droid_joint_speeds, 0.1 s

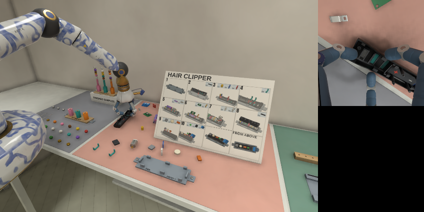R joints -16 70 -38 82 60 43 125, 619 -72 13, 12 2 -99, -98 -14 -12, 50, tips 0 -33 134, 29 17 133, -28 17 134. Torso joints 579. Base. Camera -67 -596 467, 81 40 -44, 43 -90 -2

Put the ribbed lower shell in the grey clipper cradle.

[0.00, 0.02, 0.01, -0.02, 0.00, 0.00, 0.01, 0.65, 0.000, 0.000, 0.000, 0.000, 0.000, 0.000, 0.000, 0.000, 0.000, 0.000, 0.000, 0.000, 0.00]
